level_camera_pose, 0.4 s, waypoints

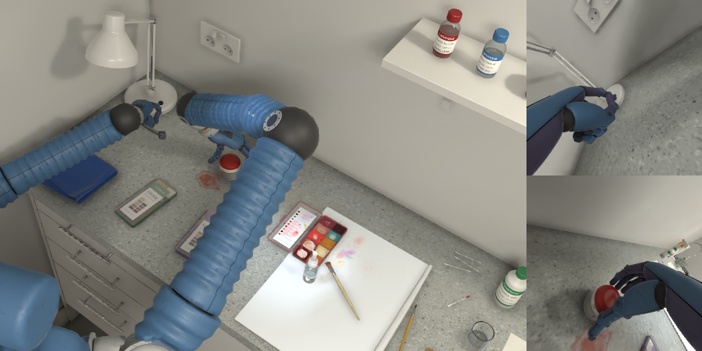R 2 1357 1249, 1 100 1, 100 0 -5, 84, tips 15 -8 142, 23 91 142, 6 91 142, -11 92 138. L -241 1355 1355, 3 97 24, -14 24 -96, 0, tips 35 -90 107, 29 -118 142, 5 -31 68, -9 -29 61. Camera 1410, 6 75 66, 100 -8 0
R501839562501600501600500495084t500500500i500500500m500500500r500500500 L440839589503597524486524404000t500500500i500500500m500500500r500500500

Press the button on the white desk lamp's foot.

R500829561500600500600500496086t500499500i500501500 L439840599t500500501i500499500
